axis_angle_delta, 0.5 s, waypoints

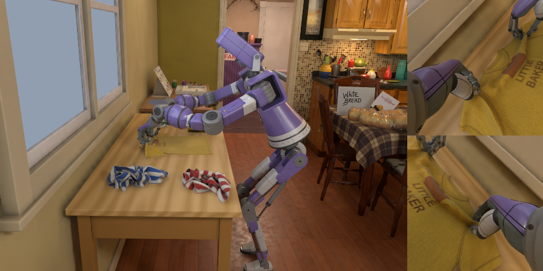R 674 -124 814, 5 2 -100, 90 42 5, 7, tips 16 41 121, 21 61 124, 4 66 124, -13 64 122. L 674 132 853, -1 0 -100, -91 42 1, 0, tips 18 -46 122, 22 -59 126, 5 -52 123, -12 -51 122. Base. Camera 407 1866 1450, -2 -95 -30, -100 1 2

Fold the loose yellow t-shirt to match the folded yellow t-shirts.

right position: -0.1 -0.1 -0.5; rotation: -0.19 0.93 -0.30 0.3; gripper: 0.0; thumb: 0.0 0.5 0.0; index: -0.1 -0.5 0.0; middle: 0.0 -0.5 0.0; ring: 0.0 -0.5 0.0
left position: 0.0 0.0 0.0; rotation: -0.02 -1.00 -0.07 0.4; thumb: 0.3 -3.5 -2.2; index: -0.2 2.7 -1.4; middle: 0.0 0.8 -0.4; ring: 0.0 -0.1 0.0
base: 0.0 0.0 0.0
